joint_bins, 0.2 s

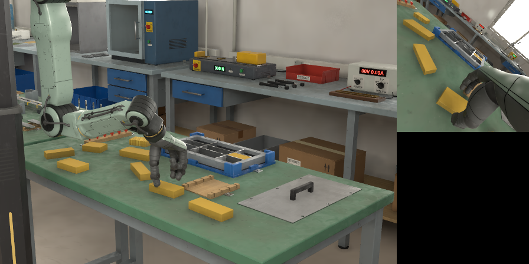R joints 68 -5 113 38 -103 -76, 318 -254 49, 0 0 -100, 94 33 0, 64, tips 19 14 149, 30 98 150, 8 98 150, -13 48 79. Torso joints 751. Base. Camera -472 -1691 624, 51 82 -26, 85 -53 0

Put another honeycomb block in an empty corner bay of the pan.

128 127 122 128 134 123 102 128 134 128 128 122 128 128 122 128 128 128 128 128 128 128 128
